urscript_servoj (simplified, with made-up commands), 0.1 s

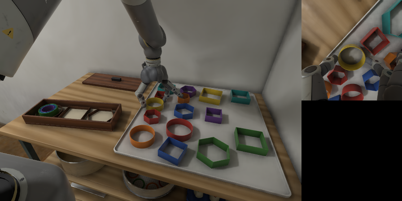R joints 17 44 7 91 -22 52 33, 656 -127 42, 2 -2 -100, 61 -79 3, 81, tips 0 -53 176, 30 125 156, 0 51 178, -30 122 159. Torso joints 750. Base. Camera 15 -272 458, 82 21 -53, 24 -97 -2
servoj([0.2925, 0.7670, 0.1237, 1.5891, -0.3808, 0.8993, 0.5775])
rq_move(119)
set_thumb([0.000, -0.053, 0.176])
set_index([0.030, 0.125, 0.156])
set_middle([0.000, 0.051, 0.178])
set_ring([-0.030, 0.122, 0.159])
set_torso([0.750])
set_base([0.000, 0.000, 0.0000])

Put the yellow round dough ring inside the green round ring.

rq_move(145)
set_thumb([0.000, -0.050, 0.176])
set_index([0.030, 0.119, 0.162])
set_middle([0.000, 0.044, 0.178])
set_ring([-0.030, 0.119, 0.162])
set_base([0.000, 0.000, -0.0001])
